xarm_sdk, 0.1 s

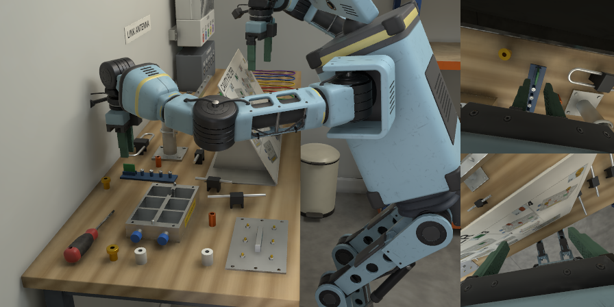R 379 52 1134, 0 0 -100, 0 -100 0, 110. L 601 424 956, 0 -2 -100, 25 -97 2, 26. Base. Camera -149 1353 1468, 40 -82 -41, -90 -43 -1
right.set_servo_cartesian([378.9, 51.8, 1133.9, 180.0, 0.0, 0.0])
right.set_gripper_position(850)
left.set_servo_cartesian([601.4, 424.5, 956.5, 179.1, 0.0, 14.8])
left.set_gripper_position(204)
base.move(0.0, 0.0, 0.0)

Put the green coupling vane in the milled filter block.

right.set_servo_cartesian([379.0, 51.8, 1134.0, 180.0, 0.0, 0.0])
left.set_servo_cartesian([600.0, 424.6, 949.5, 179.0, 0.0, 14.8])
